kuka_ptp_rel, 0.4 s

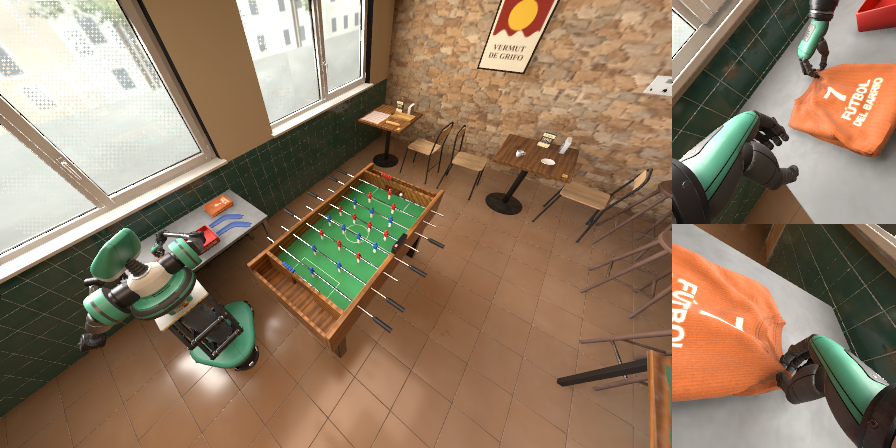R joints 62 23 -59 62 78 -57 -40, 610 -64 15, 1 1 -100, 45 89 2, 0, tips 18 46 119, 22 61 125, 4 60 124, -12 58 122, -28 60 109. L joints 22 41 -16 124 43 -81 11, 470 182 119, 1 -1 -100, -91 42 -1, 41, tips 15 -19 124, 21 -75 125, 4 -75 125, -13 -75 122, -27 -77 109. Torso joints 247. Base. Camera -1169 -234 1436, 46 -48 -74, -77 -64 -6

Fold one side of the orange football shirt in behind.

R: PTP_REL {A1 0.06, A2 -0.03, A3 -0.01, A4 0.03, A5 -0.03, A6 -0.05, A7 0.10}
R: GRIP(0.0)
R: SET_thumb({thumb_x -0.6, thumb_y 1.9, thumb_z -0.4})
R: SET_index({index_x -0.7, index_y -1.6, index_z -0.6})
R: SET_middle({middle_x -0.5, middle_y -2.0, middle_z -0.3})
R: SET_ring({ring_x 0.0, ring_y -2.0, ring_z 0.0})
R: SET_little({little_x -0.1, little_y -2.8, little_z 0.0})
L: PTP_REL {A1 0.04, A2 -0.02, A3 -0.02, A4 -0.05, A5 0.01, A6 0.00, A7 -0.01}
L: GRIP(40.7)
